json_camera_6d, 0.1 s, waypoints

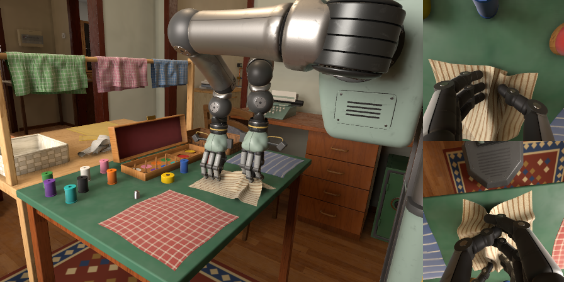R 134 108 883, -4 96 27, -59 20 -79, 0, tips 0 4 139, 23 -7 140, 0 16 149, -23 -6 140. L 16 113 979, -5 97 25, 48 -20 86, 22, tips 0 17 141, 23 -27 145, 0 -22 145, -23 -22 145. Base. Camera 389, 4 -96 -27
{"right": {"position": [0.134, 0.108, 0.883], "rotation": [0.809, 0.187, -0.558, -0.587, 0.197, -0.785], "gripper": 0.000, "thumb": [0.000, 0.004, 0.139], "index": [0.023, -0.007, 0.140], "middle": [0.000, 0.016, 0.149], "ring": [-0.023, -0.006, 0.140]}, "left": {"position": [0.016, 0.113, 0.979], "rotation": [-0.877, -0.164, 0.452, 0.478, -0.198, 0.856], "gripper": 0.022, "thumb": [0.000, 0.017, 0.141], "index": [0.023, -0.027, 0.145], "middle": [0.000, -0.022, 0.145], "ring": [-0.023, -0.022, 0.145]}, "base": [0.000, 0.000, 0.000]}

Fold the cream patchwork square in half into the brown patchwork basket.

{"right": {"position": [0.134, 0.108, 0.883], "rotation": [0.809, 0.184, -0.558, -0.587, 0.195, -0.786], "gripper": 0.000, "thumb": [0.000, 0.017, 0.129], "index": [0.023, -0.006, 0.141], "middle": [0.000, -0.009, 0.139], "ring": [-0.023, -0.007, 0.140]}, "left": {"position": [0.018, 0.114, 0.980], "rotation": [-0.876, -0.161, 0.455, 0.480, -0.204, 0.853], "gripper": 0.027, "thumb": [0.000, 0.023, 0.143], "index": [0.023, -0.025, 0.146], "middle": [0.000, -0.025, 0.146], "ring": [-0.023, -0.024, 0.146]}, "base": [0.000, 0.000, 0.000]}
